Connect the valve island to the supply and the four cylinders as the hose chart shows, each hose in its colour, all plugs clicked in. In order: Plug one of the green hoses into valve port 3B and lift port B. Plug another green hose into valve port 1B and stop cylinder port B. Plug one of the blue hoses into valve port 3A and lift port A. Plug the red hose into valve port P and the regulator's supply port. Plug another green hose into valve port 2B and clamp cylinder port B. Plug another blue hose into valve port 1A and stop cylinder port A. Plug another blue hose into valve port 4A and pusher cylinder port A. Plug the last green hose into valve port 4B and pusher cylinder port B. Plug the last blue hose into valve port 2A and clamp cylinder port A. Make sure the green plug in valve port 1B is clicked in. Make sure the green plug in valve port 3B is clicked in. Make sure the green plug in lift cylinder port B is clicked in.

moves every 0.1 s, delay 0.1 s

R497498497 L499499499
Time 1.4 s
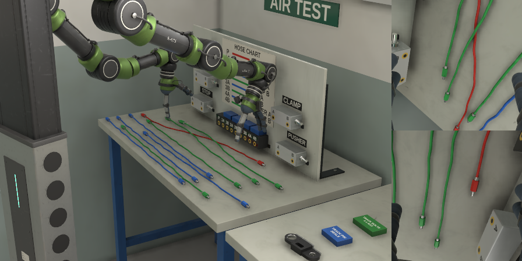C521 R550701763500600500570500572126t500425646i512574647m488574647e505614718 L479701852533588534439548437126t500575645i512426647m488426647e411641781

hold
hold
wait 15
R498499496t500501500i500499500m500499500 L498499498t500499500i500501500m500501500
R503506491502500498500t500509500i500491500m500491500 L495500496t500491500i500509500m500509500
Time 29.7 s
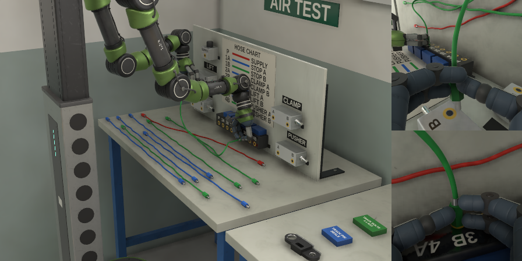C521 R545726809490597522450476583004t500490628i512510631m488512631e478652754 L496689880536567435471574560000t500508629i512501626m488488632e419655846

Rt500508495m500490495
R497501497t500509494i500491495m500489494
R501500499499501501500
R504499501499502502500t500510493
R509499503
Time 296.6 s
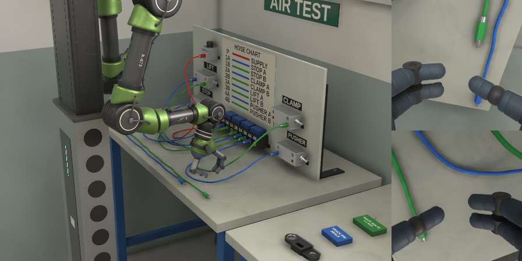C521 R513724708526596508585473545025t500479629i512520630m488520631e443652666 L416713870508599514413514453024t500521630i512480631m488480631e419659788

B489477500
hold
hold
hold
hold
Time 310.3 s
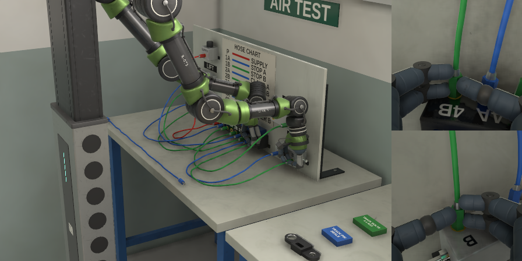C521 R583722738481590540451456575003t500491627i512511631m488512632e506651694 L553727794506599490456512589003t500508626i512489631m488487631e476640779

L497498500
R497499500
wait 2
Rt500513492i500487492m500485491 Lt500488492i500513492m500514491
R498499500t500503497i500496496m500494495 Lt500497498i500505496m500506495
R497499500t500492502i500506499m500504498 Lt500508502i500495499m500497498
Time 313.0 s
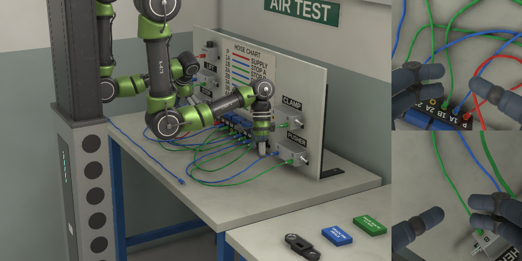C521 R551702716499592538496462592024t500478630i512520630m488520630e472659679 L487701814522598499424517562024t500521629i512480631m488480630e409658772

R468504500500516498500 L452502531500482503500
R468504500501516497500 L453503532500482504500
R469504501501516497500 L454504533499482504500
R469505501501516498500 L455505534498482504500
R470506502502516498500 L456506535498482504500
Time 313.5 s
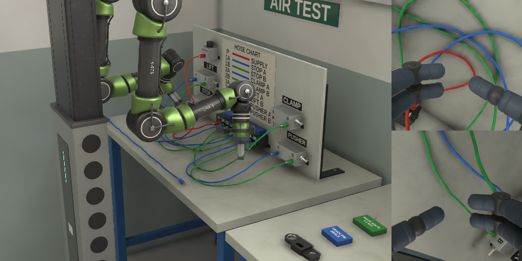C521 R538704716512592537517461590024t500478630i512520630m488520630e458658672 L467702828518598503409515539024t500521629i512480631m488480630e407658766

R470506503502517498500 L457506536498482504500
R470506504502517499500 L457507536499482503500
R470506504502516501500 L457507537499482502500
R470506504502516502500 L457508537500481502500
R471506505502516502500 L458507538501482501500
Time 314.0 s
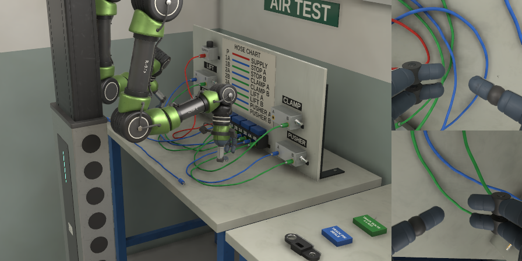C521 R525706718522591535539459582024t500478630i512520630m488520630e449655663 L448705844514599504402513513024t500521629i512480631m488480630e414658766

R470507506502516502500 L458508538501482501500
R470507506502516503500 L458508539501482500500
R470507507502516504500 L458508540501483500500
R470507507501516505500 L457508541502483501500
R469507508500516505500 L457508541501483501500
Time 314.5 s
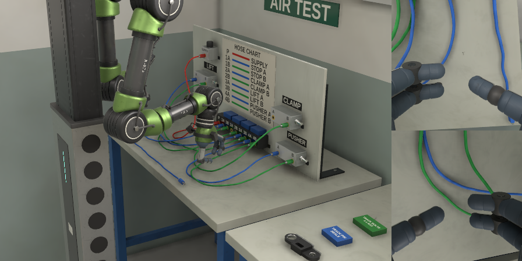C521 R513709721526591531559459569024t500478630i512520630m488520630e448652654 L430709861513599508402514487024t500521629i512480631m488480630e419659775

R468508509500515506500 L457508541501484501500
R467508510500515506500 L456508541501484500500
R466508510498515507500 L456508541501485500500
R465508510496515507500 L455508542501485500500
R465509510494514508500 L456508542501487501500
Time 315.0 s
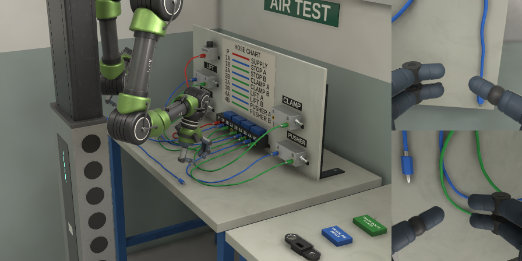C521 R498713725525594523577467554024t500478630i512520630m488520630e453652648 L411713879511599512408514464024t500521629i512480631m488480630e420657793

R467508510493513507500 L457508541501488501500
R471507508493510506500 L463506535501491501500
R475506506494507505500 L470505527501494500500
R482504503496504503500 L480503518
R489503501498502502500 L487501510
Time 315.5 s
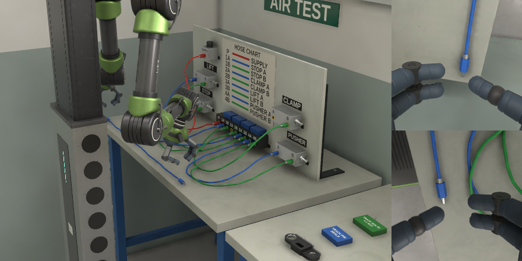C521 R485716728520598510587478545024t500478630i512520630m488520630e462654649 L395716894509599513413514453024t500521629i512480631m488480630e416653809

hold
R498501499
R499500499
hold
hold
hold
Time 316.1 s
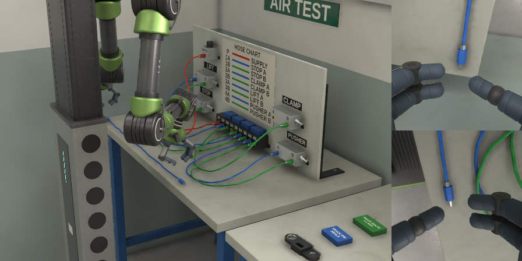C521 R485717729519598509587479545024t500478630i512520630m488520630e462654649 L394716895509599514413514453024t500521629i512480631m488480630e415652810

hold
R501500498 L501499498
hold
hold
R500500498
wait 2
R500519499495500501500 L500518498
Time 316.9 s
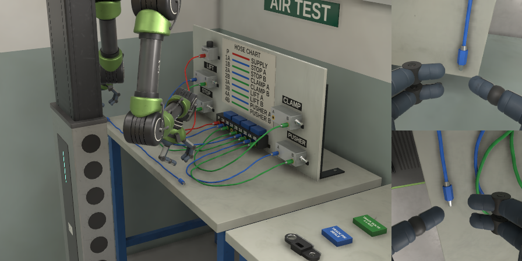C521 R485717728519598509587479545024t500478630i512520630m488520630e462654649 L394716895509599514413514453024t500521629i512480631m488480630e415653810

R501537499492499503500 L500536498
R501543500491499503500 L500543498
R500536500 L500536499
R500527500497500501500 L500526499
R499520498 L500519499
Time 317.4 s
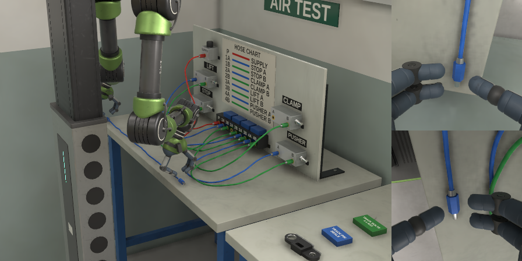C521 R485730728516599500587486547024t500478630i512520630m488520630e465656656 L395730895509599513413514453024t500521629i512480631m488480630e415651812

R500514498 L500512498
R499509498 L500508498
R500505499 L500504499
hold
L500501499
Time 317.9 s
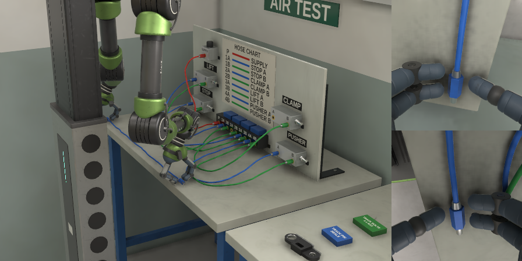C521 R485735728516599500587486547023t500480628i512520630m488520630e465656657 L394735895509599514413514453024t500521629i512480631m488480630e415651814

Rt500499502 L500501499
Lt500501501
Rt500502502i500496500m500496500 Lt500497501i500504500m500504500
R501501500499501502500t500503501m500495500 L500499500499500503500t500496501i500505500
R502499500498501504500t500504501i500495500 L501498500498500505500i500505500m500504501
R502499500498501504500t500504501i500495500m500495500 L501497501t500496501i500505500m500504501
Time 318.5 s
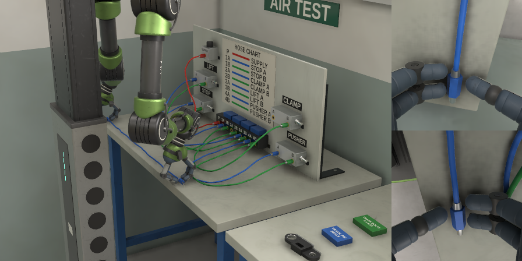C521 R485735728513599498588489547016t500483629i512516630m488516630e465657659 L394735895506599513413511453016t500517629i512484631m488483630e415651815

Rt500504500i500495500m500495500 L501498500498499502500t500495500i500505500m500505500
Rt500505500i500495500m500495500 L500498499t500495500i500505500m500505500
Rt500505500i500495500m500495500 Lt500495500i500505500m500505500
Rt500499500i500495500m500501500 Lt500499500i500501500m500501500
Rt500503498i500498499m500497498 Lt500493495i500505497m500505497
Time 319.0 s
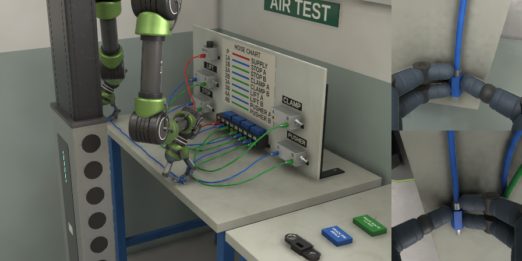C521 R485735728511599497588491547008t500487630i512511631m488513631e465657660 L395735895504599511413509452007t500512631i512489631m488487632e415650816

Rt500504497i500497498m500496498 Lt500486489i500510493m500511493
Lt500482485i500514491m500515490
Lt500483487i500514491
Rt500505498 Lt500485490
Rm500496498
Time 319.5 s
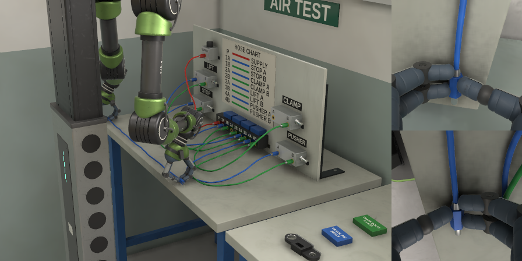C521 R485735728511599497588491547007t500487629i512510630m488512631e465657660 L395735895504599511413509452004t500509626i512489630m488487631e415650816

R499499499t500506497i500496498m500495498 L499498499
R500494499 L499493499
R500488499 L500487498
R503485500t500507497i500495498m500494497 L503479497502500501500
R505484502501500499500 L507473496503500502500
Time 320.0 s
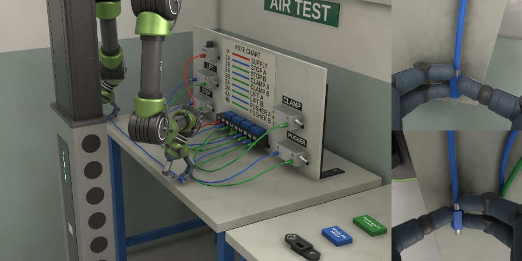C521 R485732728511599497588491547006t500488629i512510630m488512631e464657659 L395731895504599511413509452004t500509626i512489630m488487631e416651814

R510480504503500496500t500508496i500494497m500493496 L513463492507500504500
R514476505505500493500 L518454489511501506500
R518473506506501490500t500508495i500493496m500492496 L523447483514502507500
R520472506506501489500 L527445479515504508500
R521473507506501488500t500509494i500492496m500491495 L530448474512507505500
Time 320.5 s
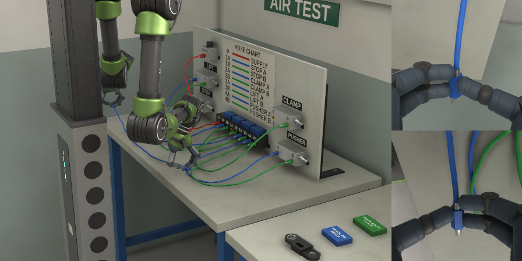C521 R492722731521598504587479545005t500489629i512510631m488512631e463656657 L403712891495596527411508455003t500509626i512489631m488487631e420657797

R522474507505499488500 L532453470507511503500
R523477509504496487500 L533459467503514500500
R524479509504491487500t500510494i500491495m500490494 L534464465500517499500
R525480511504488488500 L534469463499518499500
R525481511504485488500 L534472461498518499500
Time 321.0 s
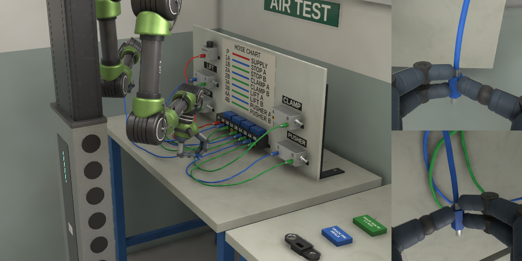C521 R503712736538592513577461550004t500490628i512510631m488512631e463656657 L417694877500594533404509475003t500509626i512489631m488487631e420659780

R525481512503484489500t500511493i500490494m500489493 L535474460498518498500
R525482513502483490500 L535476460498518498500
R525482514501483491500 L536478461498519498500
R525482515501482491500t500512493i500489494m500487493 L537480461498519498500
R526481515500481492500 L538482461498519498500
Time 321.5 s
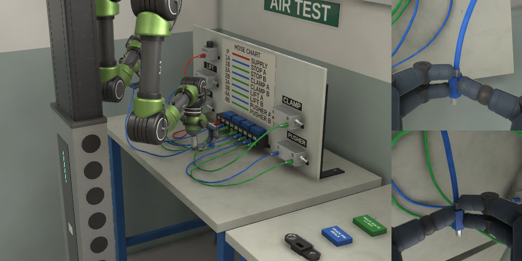C521 R514704742545585527556449565004t500490627i512510631m488512631e464657660 L433684860510595529401510502003t500509626i512489631m488487631e416659768

R527481514499481493500t500512492i500488493m500487492 L538484461498519498500
R527481513499481494500 L539486461499519498500
R527481513498480495500t500513491i500487491m500486491 L540488461499519498500
R528481512498479496500 L542491462499519498500
R528481511497479496500 L544494463499519497500
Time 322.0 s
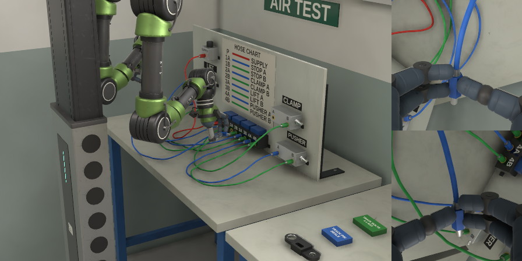C521 R527695749541582540527447581003t500491627i512510631m488512632e466658668 L453678842520595523406512532003t500509626i512489631m488487631e409657762

R529481509497479497500t500514490i500486491m500484490 L545498464499518497500
R529482508496480498500 L546501464499518496500
R528482507495480498500 L547504465498518497500
R527484507494480499500 L548507466498519497500
R526485506494480499500 L549510469497518499500
